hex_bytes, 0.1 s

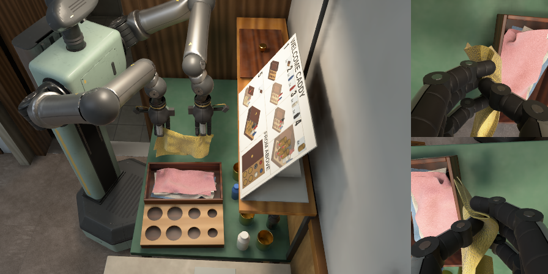R -173 1074 873, 0 100 -5, 1 5 100, 0, tips 0 -5 141, 23 0 143, 0 12 147, -23 1 143. L -11 1061 868, 1 100 -6, 1 -6 -100, 0, tips 0 8 142, 23 7 142, 0 -7 149, -23 7 143. Base. Camera 2065, 0 78 62, 100 0 0

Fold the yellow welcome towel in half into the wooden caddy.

7F579A805815800800FFF8008008008008008008008008008008008008038678017E87FF800FFF800800800800800800800800800800800800800800800
